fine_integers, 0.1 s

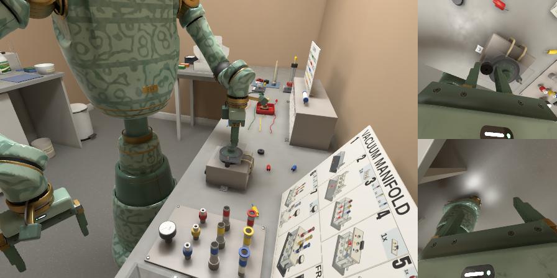R 375 -407 837, 0 0 -100, 0 -100 0, 110. L 421 134 916, 0 0 -100, 67 -74 0, 33. Base. Camera 831 -399 1282, -62 62 -48, 70 71 2
37519,-40685,83652,-31416,-3,14,11000,42098,13354,91643,-29275,-11370,-6,3258,0,0,0

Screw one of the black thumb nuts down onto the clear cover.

37522,-40699,83668,-31419,1,4,11000,42128,13403,91661,-26346,-17084,-4,3258,-1,-1,0
